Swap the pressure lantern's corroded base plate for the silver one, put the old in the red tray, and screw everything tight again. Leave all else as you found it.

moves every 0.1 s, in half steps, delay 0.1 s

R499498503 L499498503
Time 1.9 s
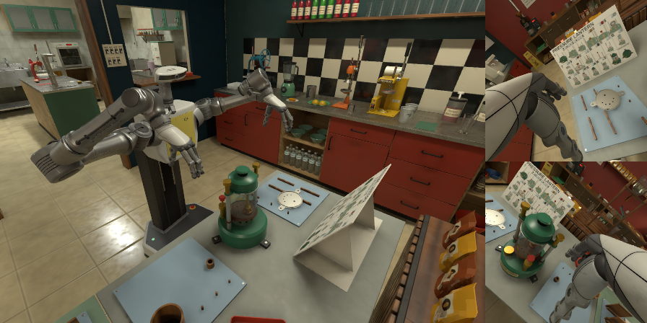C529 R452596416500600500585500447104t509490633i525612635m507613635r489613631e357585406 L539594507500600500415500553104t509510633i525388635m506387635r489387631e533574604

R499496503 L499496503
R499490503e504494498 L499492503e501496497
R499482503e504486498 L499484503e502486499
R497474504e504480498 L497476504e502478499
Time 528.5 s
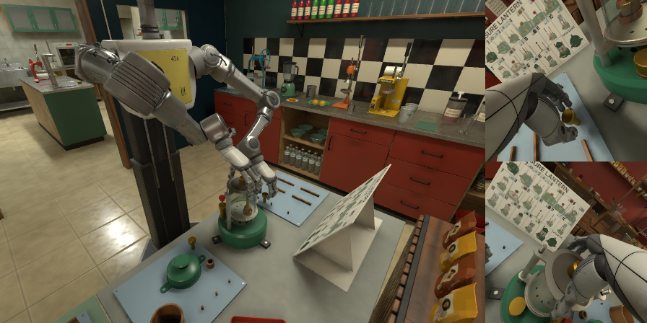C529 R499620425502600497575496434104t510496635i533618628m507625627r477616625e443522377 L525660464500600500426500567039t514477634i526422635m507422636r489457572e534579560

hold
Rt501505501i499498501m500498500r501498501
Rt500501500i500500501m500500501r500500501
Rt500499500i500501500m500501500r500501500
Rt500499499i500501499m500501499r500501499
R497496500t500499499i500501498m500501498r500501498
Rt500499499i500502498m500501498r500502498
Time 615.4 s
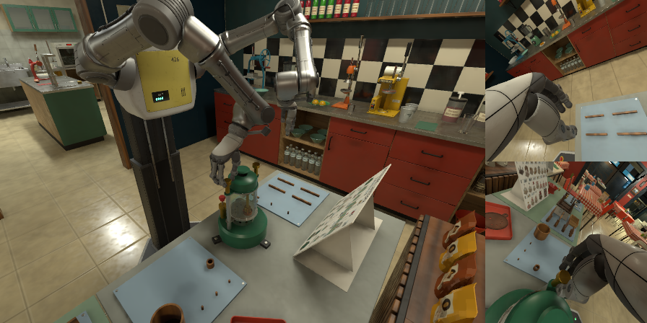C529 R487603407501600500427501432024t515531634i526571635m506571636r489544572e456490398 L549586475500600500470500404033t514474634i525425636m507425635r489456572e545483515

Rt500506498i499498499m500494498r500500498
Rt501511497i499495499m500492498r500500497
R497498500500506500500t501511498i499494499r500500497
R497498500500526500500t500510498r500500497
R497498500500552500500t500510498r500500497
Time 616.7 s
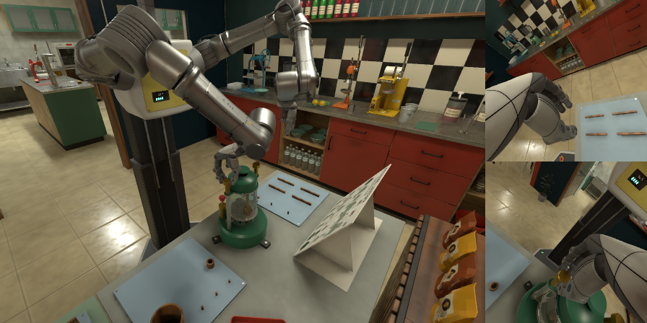C529 R488604407500600499426500567020t516533634i526570635m507569635r489545561e444502380 L549586475500600500470500404033t514474634i525425636m507425635r489456572e545483515

R496498501502606496500t500514496
R496498501500606497500t500515496
R496498501502606499500t500515496e417492455
R496498501503606498500t500515495
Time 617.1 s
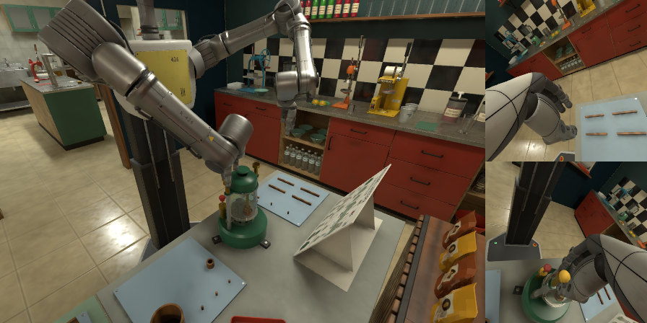C529 R487604407500600499497501600020t516533634i526569635m507569635r489546560e428501368 L548586475500600500470500404033t514474634i525425636m507425635r489456572e545483515

R497498502502606496500t500515495
R497498502500606497500t500515495
R498498504500606497500t500515496m500493498
R498498504500606497500t500515496
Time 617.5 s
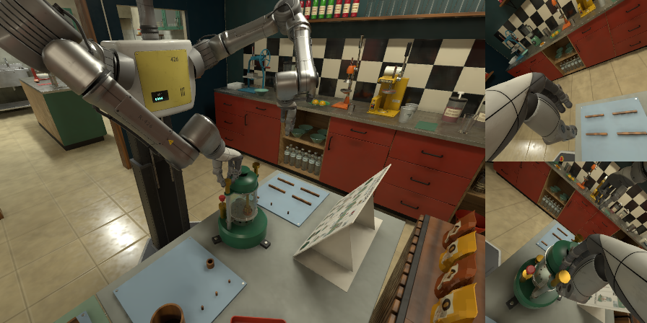C529 R487604406500600500570501571020t516533634i526569635m507568635r489546560e412497362 L548586475500600501470501404033t514474634i525425636m507425635r489456572e545483515

R498498504500606497500t500515495
R501498504500606497500t500515495e510514500
R500498503499606498500t500516495
R498498504500606500500t501517495m499495498
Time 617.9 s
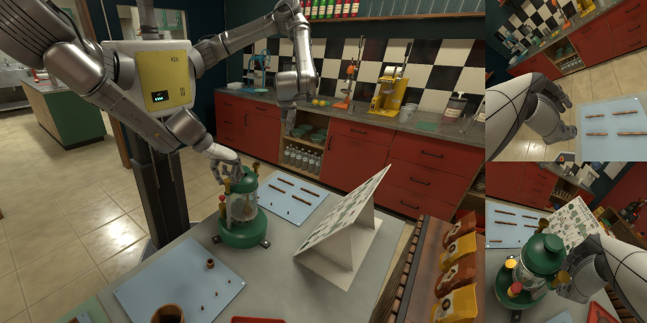C529 R487604407500600501600500498020t515532634i526568635m507567635r489546560e410496362 L548586475500600501470501404033t514474634i525425636m507425635r489456572e545483515

R499498506497606500500t500517495
R501498504497606500500t500517495e587526534
R501498504498606501500t500517495e593518545
R500498503498606501500t500517495e589516550
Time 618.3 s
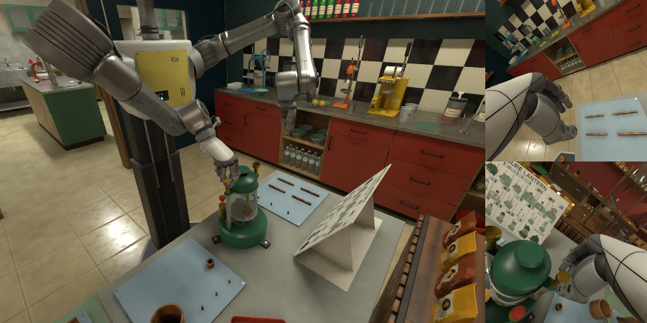C529 R487604407501600502567501426020t516532634i526568635m506567635r489546560e423502366 L548586475500600501470501404033t514474634i525425636m507425635r489456572e545483515

R501498502496604501500t500517495
R500498503497592502500t500517495e562520541
R500498503498552501500t500517495
R500498503498516501500t500516495
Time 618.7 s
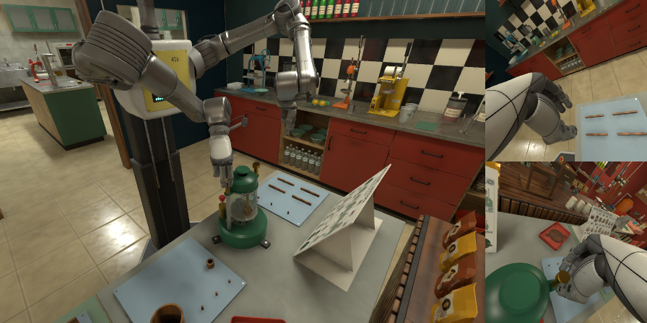C529 R487604407501600501503501400020t516532634i526569635m506568635r489546560e438505375 L549586475500600500470500404033t514474634i525425636m507425635r489456572e545483515

Rt500516495
Rt500516495
R500498500497496500500t500510497i499496499m500497499
R500498500499488498500t500502500i500499500m500499500
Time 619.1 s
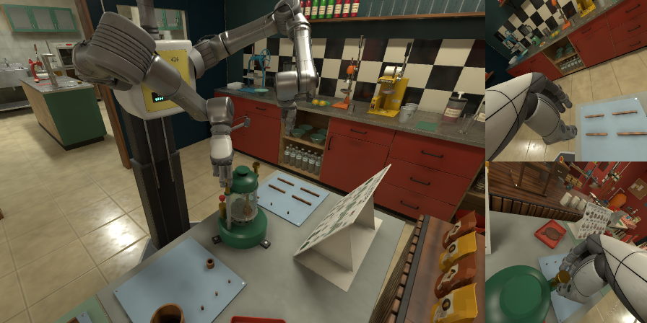C529 R487604407501600500500500400020t516533634i526569635m506568635r489546560e440506376 L548586475500600500470501404033t514474634i525425636m507425635r489456572e545483515

R500498500500476500500t500499500i500501500m500501500
R500498500500456500500
R497500500500436500500i500501500m500501500e464488477
R496500501500416500500t500500499i500502500
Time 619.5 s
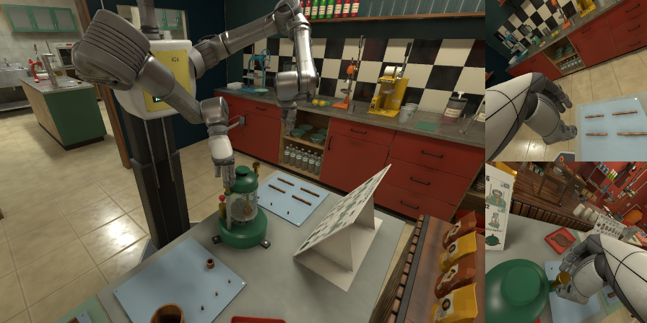C529 R488604407500600500525500403024t515530634i526570635m506570636r489546560e437505374 L549586475500600500470500404033t514474634i525425636m507425635r489456572e545483515

R496498501499402498500t500498500i500504500m500503500e429484457
R494498499500398497500i500502500
R493498498502398499500t500498500e410486458
R494498499502396499500
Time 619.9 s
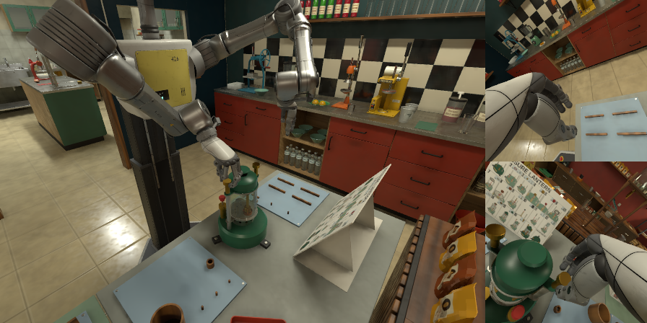C529 R487604407500600499583499444029t515528634i526573635m506572636r489546560e424501366 L549586475500600500470500404033t514474634i525425636m507425635r489456572e545483515

R496496501502396499500i500501500m500502500r500498504e425486475
R497498500502398499500r500499506
R497498500502398499500m501502500r500499507
R497496500503396500500r500499506
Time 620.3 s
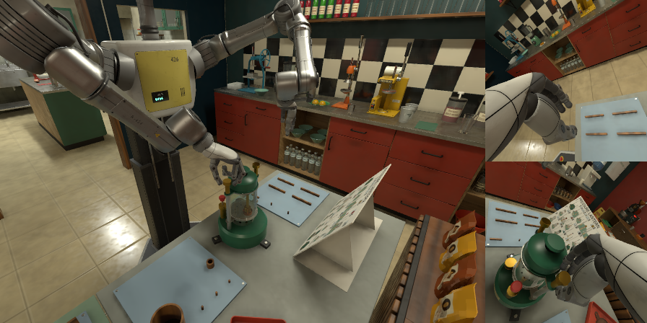C529 R487604407501600499596500529031t515527634i526574635m506574636r489545566e408497361 L548586475500600500470501404033t514474634i525425636m507425635r489456572e545483515

R499496498503396500500i500501501r500499505
R500498500501398502500r500499503e539506511
R500498500501398502500
R498498501500398503500
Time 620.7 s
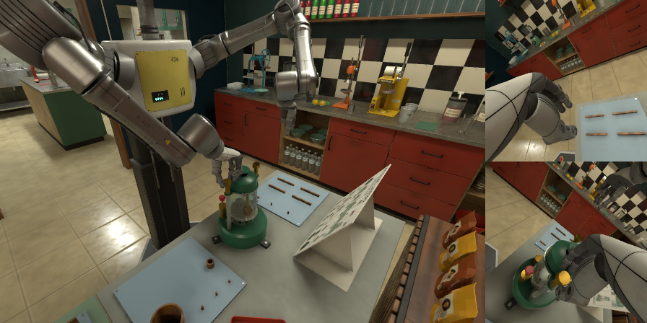C529 R487604407501600499556500583032t515527634i526575636m507575636r489544571e412496362 L548586475500600500470501404033t514474634i525425636m507425635r489456572e545483515

R500496503501396502500
R500498503500396503500e577534531
R500500503498398501500
R500498503498398501500
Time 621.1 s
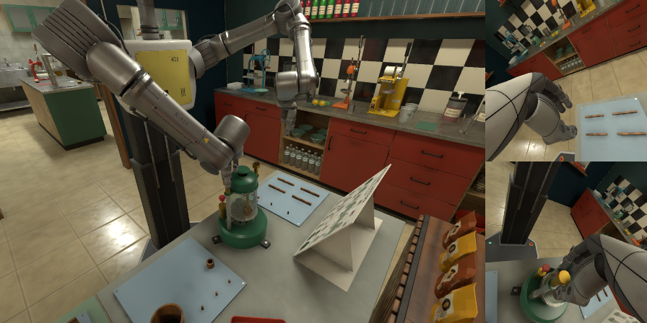C529 R487604407502600500481500598032t515527634i526575636m507575636r489543571e426501367 L549586475500600500470501404033t514474634i525425636m507425635r489456572e545483515

R500496503497398502500
R500498503497396502500e583502565
R501498504497396502500
R499498506497398502500
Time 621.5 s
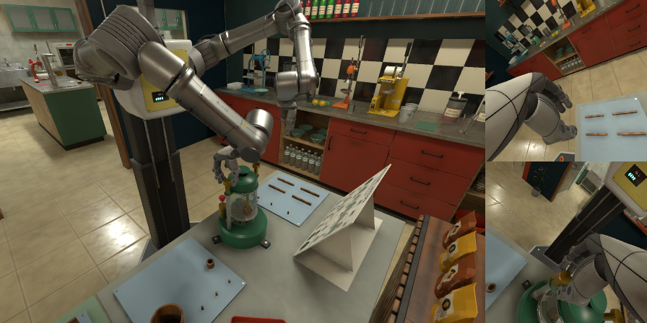C529 R487604406502600501417501556032t515527634i526575636m507575636r489543571e442503378 L549586475500600501470501404033t514474634i525425636m507425635r489456572e545483515

R498498504497398502500
R497498502497398500500e545474559
R497498502497396500500
R497496502496396501500
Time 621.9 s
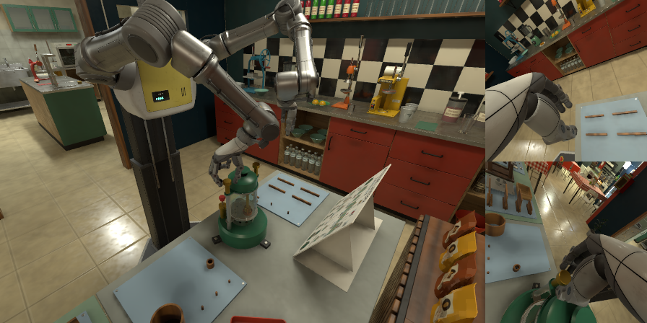C529 R488604407501600501402502482032t515527634i526575636m507575636r489543571e453498390 L549586475500600500470501404033t514474634i525425636m507425635r489456572e545483515

R497496502496398501500
R497498502497398500500
R497498502498410501500e506462531
R497498502498448501500
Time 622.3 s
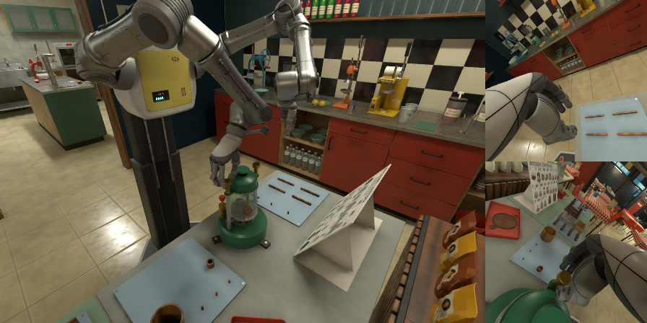C529 R488604407501600500441501419032t515527634i526575636m507575636r489543571e456490398 L549586475500600500470500404033t514474634i525425636m507425635r489456572e545483515

hold
R497498500500498500500
hold
hold
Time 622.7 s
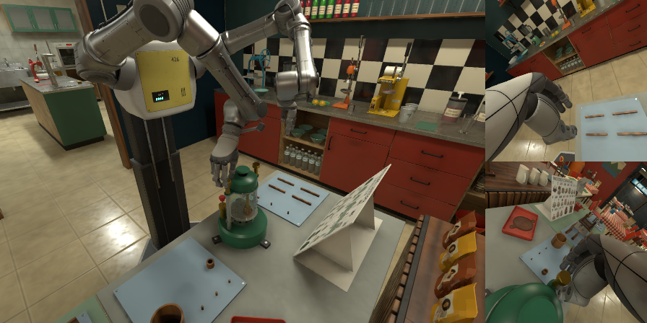C529 R488604407500600500454500411032t515527634i526575636m507575636r489543571e456486401 L549586475500600500470500404033t514474634i525425636m507425635r489456572e545483515

Rt500501501i500496500m500497500
Rt500503501i500493500m500494500
Ri500493500
Rt501505500i500493500m500494500
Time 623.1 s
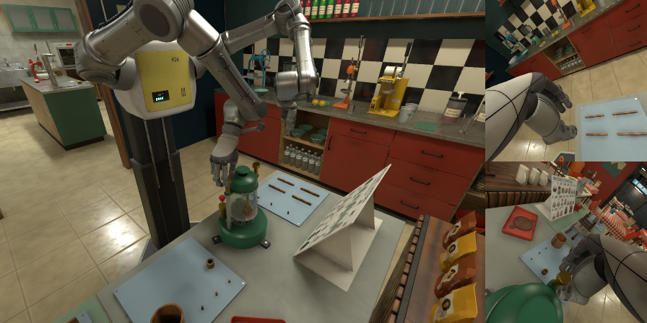C529 R488604407500600500454500411026t515529634i526570636m507571636r489543571e456486401 L549586475500600500470500404033t514474634i525425636m507425635r489456572e545483515

Rt501505500i500498499m500500499
Rt501505500
Rt500506498i499494498m500496498
Rt501511497i498490498m500491498r500500497
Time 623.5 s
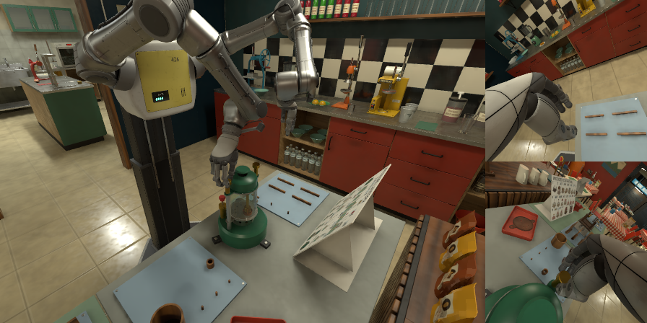C529 R488604407500600500454500411023t515532635i526569636m507571635r489543571e456486401 L549586475500600500470500404033t514474634i525425636m507425635r489456572e545483515

Rt501516494i498487496m499488496
Rt501516495r500500497
R497498502500506500500t501517495i498489497m500491497r500500497
R497498502500526500500t501517495m500492497r500500497
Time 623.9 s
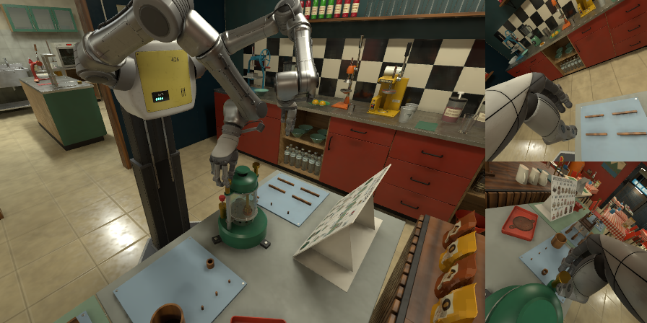C529 R487604407500600500453500412020t516532634i526567636m506568635r489543568e456486401 L549586475500600500470501404033t514474634i525425636m507425635r489456572e545483515

R498498501502550499500t501517495r500500497
R498498501502578499500t501517495r500501497
R498498501502598499500t501516495r500501497
R498498501502604499500t501516495i498488496r500501497
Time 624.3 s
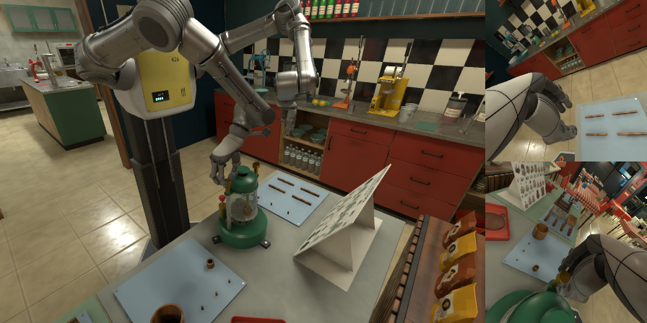C529 R487604407500600500419500442020t516533634i526568636m506569635r489544564e456491398 L549586475500600500470500404033t514474634i525425636m507425635r489456572e545483515

R498498501502604499500t501516495r500501498e481542459
R498498501502604499500t501516495r500501498
R498498501502604499500t501516495r500501499
R497498500502606499500t501516495r500501499
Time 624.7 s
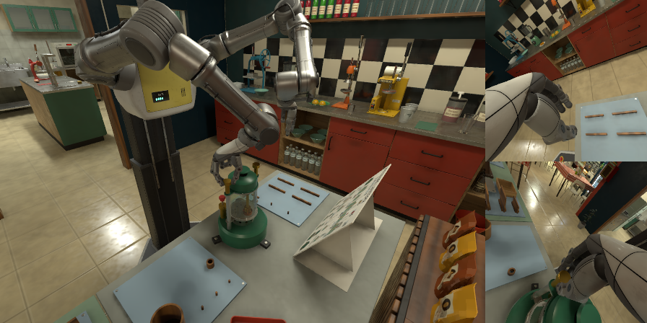C529 R487604407500600499402500518019t516533634i527567636m506569635r489545561e452499389 L549586475500600500470500404033t514474634i525425636m507425635r489456572e545483515

R497498500503604498500t501516495e446518443
R497498500502602496500t501516495
R498498501500604497500t501516495
R498498501502604499500t501516495
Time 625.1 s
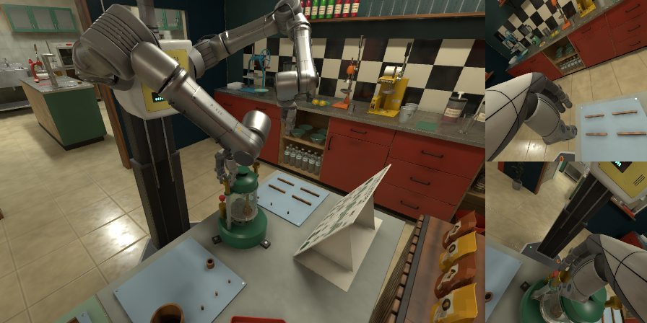C529 R487604407500600499444501583019t516533634i527567636m506568635r489546560e440502376 L548586475500600500470500404033t514474634i525425636m507425635r489456572e545483515

R497498500503604498500t501516495
R497498500502604496500t501517495
R498498501500604497500t501517495e423486466
R498498501500604497500t500517495
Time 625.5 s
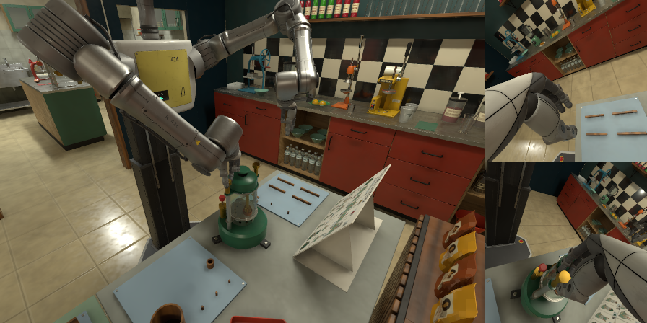C529 R487604407500600499521501598019t516532634i527567636m506568635r489546560e422501365 L548586475500600500470501404033t514474634i525425636m507425635r489456572e545483515

R498498501500604497500t500517495
R498498501500604497500t500517495
R498498501500602497500t500517495
R498498501500604497500t500517495
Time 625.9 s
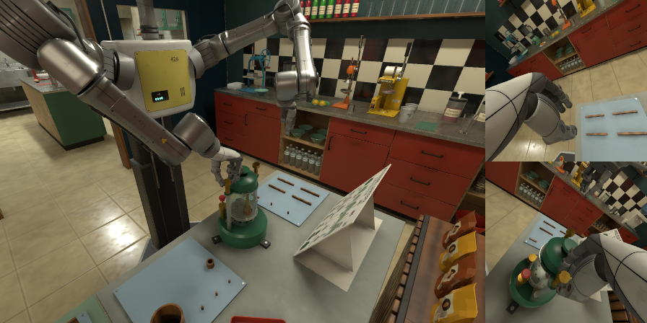C529 R487604407500600500585500553019t516532634i527567636m506568635r489546560e410496362 L548586475500600500470501404033t514474634i525425636m507425635r489456572e545483515

R501498502500604497500t500517495e514514502
R500498503499604498500t500517495m500493498
R498498501498604501500t501518495m500494498
R500498503498602501500t500518495
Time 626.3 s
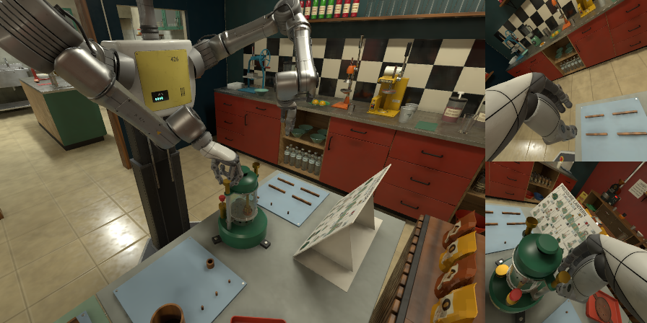C529 R487604407501600501597500475019t515532634i527566636m506568635r489546560e412498362 L548586475500600501470501404033t514474634i525425636m507425635r489456572e545483515

R500498503497602500500t500518495e586520537
R500498503497602500500t501518495
R500498503498604501500t501518495e586516550
R500500503498604501500t501518495
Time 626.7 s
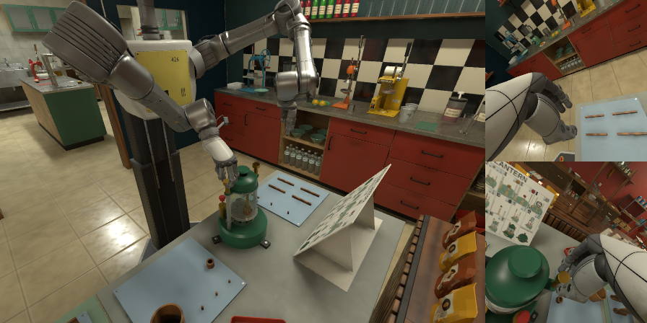C529 R487604407501600501550500414019t515532634i527566636m507568635r489546560e428502368 L549586475500600500470501404033t514474634i525425636m507425635r489456572e545483515

R500498503497590502500t500518495e562518541
R498498504500550503500t500518495
Rt500518494
Rt500518494
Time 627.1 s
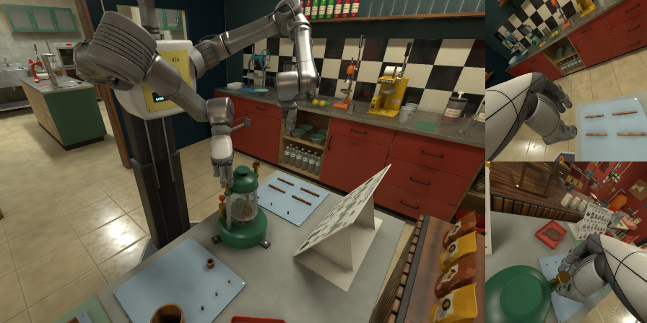C529 R487604407501600500500500400019t515532634i527566636m506568635r489546560e440505376 L549586475500600500470500404033t514474634i525425636m507425635r489456572e545483515

Rt500518494
R497498502500498500500t500512497i498493498m500496499
R498498501500490500500t500503500i500498500m500499500
R498498501500476500500t500499500i500501500m500501500
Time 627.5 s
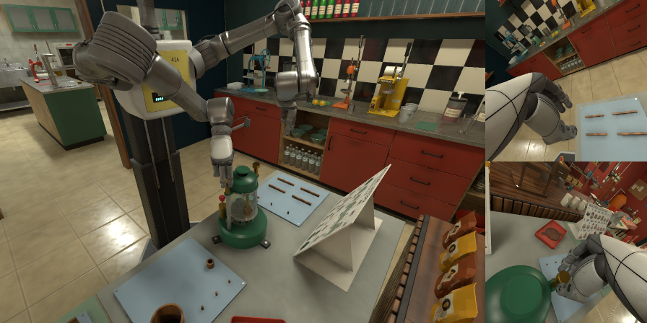C529 R487604407500600500502500400020t515532634i527567636m506568636r489546560e440505376 L549586475500600500470500404033t514474634i525425636m507425635r489456572e545483515

R498498501499456498500
R497500500499436498500t500499499e467488477
R496500501500416500500t500499500i500501500m500501500
R496498501500402500500t500497500i500504500m500503500e427488458
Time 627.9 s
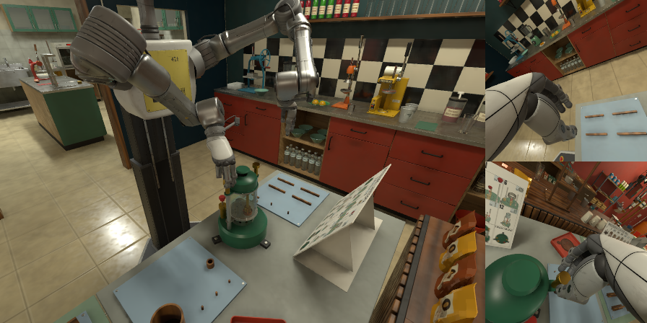C529 R487604407500600499539499408024t515529634i527568636m506570636r489546560e436504373 L549586475500600500470500404033t514474634i525425636m507425635r489456572e545483515

R494498499502398499500t499495500i499507499m500506499r500498504e416484456
R496498498502398499500t500497500r500497507
R497498500502396499500t500499500m500502500r500497507
R496500498502396499500t500501500i500501500r500499506
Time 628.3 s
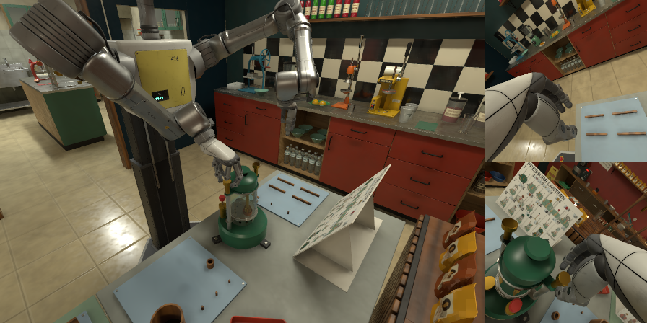C529 R487604407500600499592500461033t514526634i526575635m506575635r489544565e420500365 L548586475500600500470500404033t514474634i525425636m507425635r489456572e545483515

R496498498502396499500r500500504
R497498500502396499500r500501503
R500496500502398499500
R502496499503398500500r500500501
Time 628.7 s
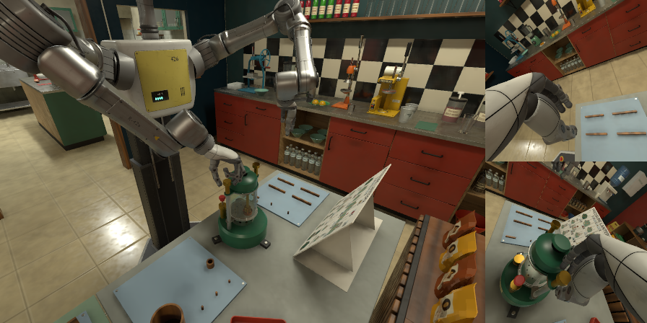C529 R487604407501600498592500538033t515526634i526575635m506575636r489543570e408497361 L548586475500600500470501404033t514474634i525425636m507425635r489456572e545483515

R500496500503396500500e541502514
R499498498501396502500
R499498498500398503500
R501496502500398503500e575526528
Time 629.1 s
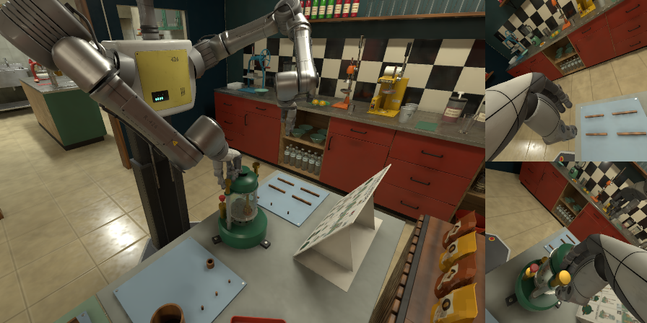C529 R487604407502600499538500592033t515526634i526575635m506575636r489543571e415496364 L549586475500600501470501404033t514474634i525425636m507425635r489456572e545483515

R500498503500396503500e571544526
R498500501500398503500
R500500500497398502500
R501498502497398502500
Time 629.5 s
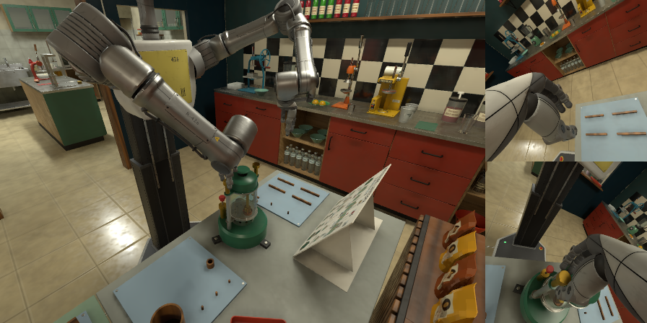C529 R487604406502600500454501589033t515526634i526575635m506575636r489543571e434503372 L549586475500600501470501404033t514474634i525425636m507425635r489456572e545483515

R501496504497396502500
R501496504497396502500e573496565
R500498503497398502500
R498498504497398502500
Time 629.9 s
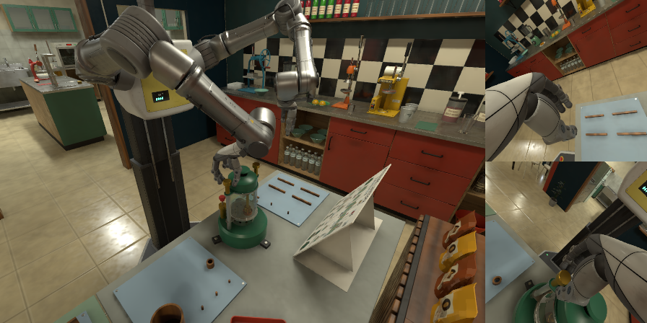C529 R488604407501600501408501539033t515526634i526575635m506575636r489543571e445503381 L549586475500600500470501404033t514474634i525425636m507425635r489456572e545483515

R497498502497396500500e545474559
R497498502497396500500
R497496502496398501500
R498496501496398501500
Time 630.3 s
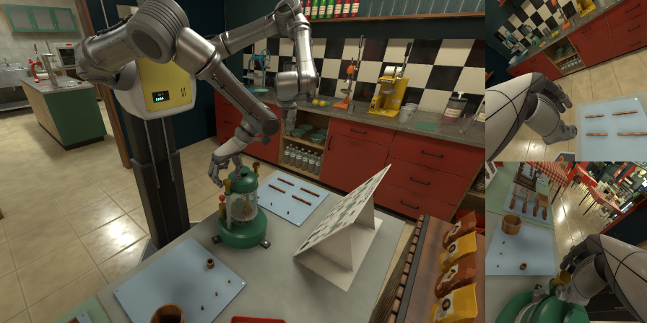C529 R487604407501600501407501463033t515526634i526575635m506575636r489543571e454496392 L549586475500600501470501404033t514474634i525425636m507425635r489456572e545483515

R498496501498396501500
R497498502498410501500e506464528
R497498502497450500500
hold
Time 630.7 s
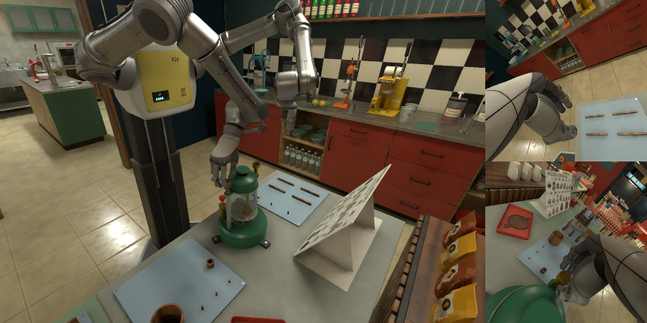C529 R487604407500600500452500412033t515526634i526575635m506575636r489543571e456488399 L549586475500600500470500404033t514474634i525425636m507425635r489456572e545483515

R499498498500498500500
hold
hold
R496498501t500503500i500498500m500497500
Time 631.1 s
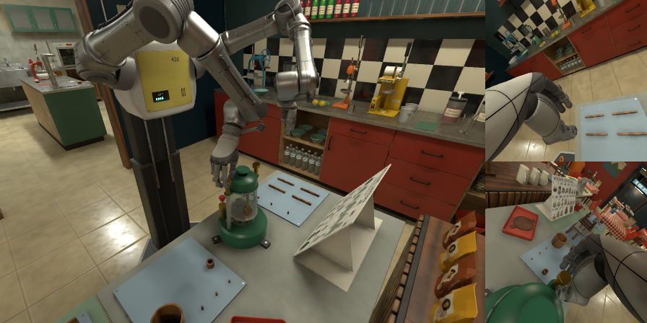C529 R488604407500600500454500411033t515526634i526575635m506575636r489543571e456487400 L549586475500600500470500404033t514474634i525425636m507425635r489456572e545483515

Rt501505500i500496500m500494500
Rt501505500i500496500
Rt501505500i500496500m500494500
Rt501504500i500495500m500499499
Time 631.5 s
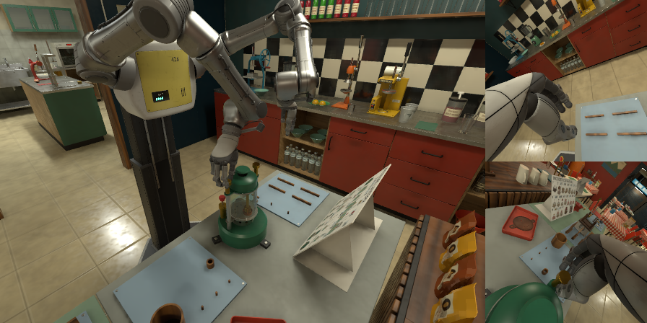C529 R487604407500600500454500411024t515531634i526571635m506571636r489543571e456487400 L549586475500600500470500404033t514474634i525425636m507425635r489456572e545483515

Rt500499500
Rt500502500i499500500m500497499
Rt501510497i499497499m500492498r500500499
Rt502517495i498493498m500490497r500500497
Rt502517495
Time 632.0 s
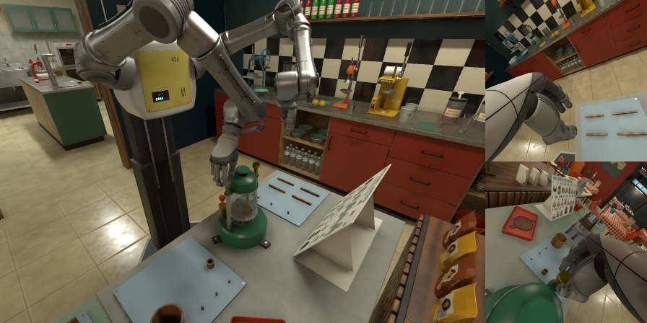C529 R487604407500600500454500411021t516533634i526569635m506569636r489543571e456487400 L549586475500600500470500404033t514474634i525425636m507425635r489456572e545483515

R497498500500506500500t501516495i499492498m500490496r500500497
R497498500500526500500t501516495r500500497
R497498500502552499500t501516496i499493498r500500497
R497498500502578499500t501517494i499492497m499489496r500500497
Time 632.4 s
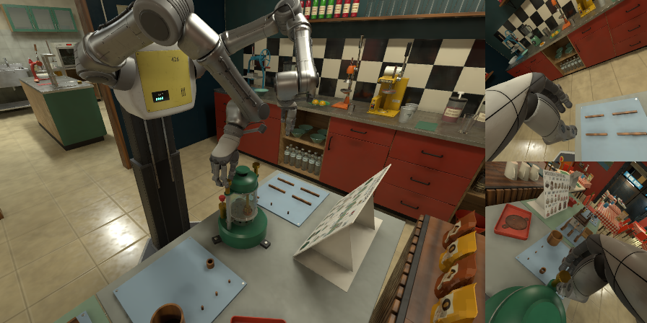C529 R487604407500600500442500419020t516533634i526569635m507569636r489543567e456488400 L549586475500600500470500404033t514474634i525425636m507425635r489456572e545483515

R497498500500596500500t502520494i498491497m499488496r500501497
R497498500500602500500t502522492i498490497m499487495r500501497e490544467
R497498500502604499500t502522492r500501497
R497498500502606499500t502522492r500501498
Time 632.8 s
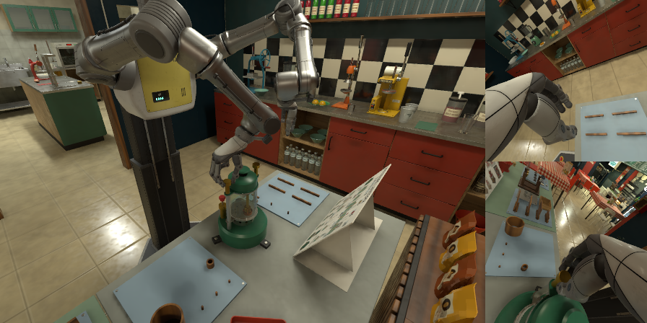C529 R488604407500600499403500478019t516534634i526569635m506569636r489544563e455496394 L549586475500600500470500404033t514474634i525425636m507425635r489456572e545483515

R497498500502604499500t502522493r500501498
R496498501503602498500t501521493r500501499e454522447
R496498501502604496500t501521493r500502499
R496498501502604499500t501522493
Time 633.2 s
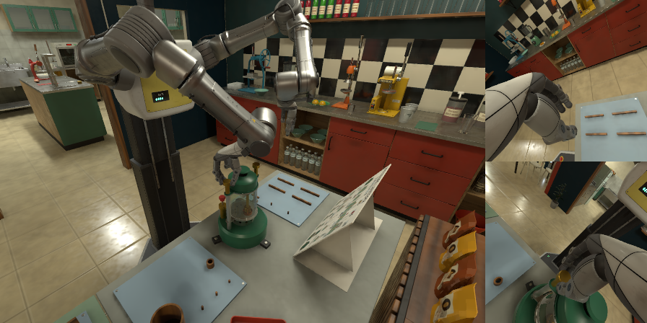C529 R487604407500600500416501555019t516534634i526569635m506569636r489546561e447502382 L549586475500600500470500404033t514474634i525425636m507425635r489456572e545483515

R497498502502604499500t501522492
R498498501502602499500t501522492
R498498501503602498500t501522492
R498498501502604496500t501522492e420488458
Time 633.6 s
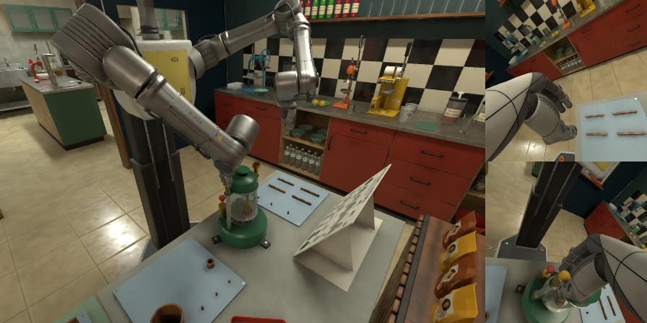C529 R487604407500600499481500598019t516534634i526569635m506568636r489547560e431503370 L548586475500600500470501404033t514474634i525425636m507425635r489456572e545483515

R498498501500604497500t501522492
R498498501502604499500t501522492
R500498503500604497500t501522492
R500498503500604497500t501522492
